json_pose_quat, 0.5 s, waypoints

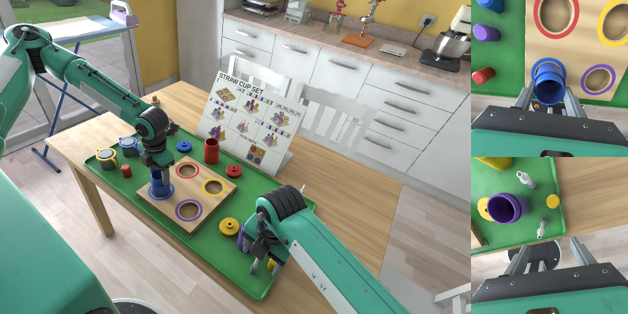R 429 -258 140, 0 0 -100, -3 -100 0, 76. L 468 157 104, 0 0 -100, -3 -100 0, 53. Base. Camera 131 -329 721, 63 39 -67, 60 -80 10
{"right": {"position": [0.429, -0.258, 0.140], "rotation": [0.002, -1.000, 0.017, 0.001], "gripper": 0.076}, "left": {"position": [0.468, 0.157, 0.104], "rotation": [0.002, 1.000, -0.016, -0.002], "gripper": 0.053}, "base": [0.000, 0.000, 0.000]}

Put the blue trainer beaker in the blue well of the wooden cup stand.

{"right": {"position": [0.430, -0.258, 0.139]}, "left": {"position": [0.468, 0.157, 0.103], "rotation": [0.002, 1.000, -0.016, -0.001], "gripper": 0.076}}
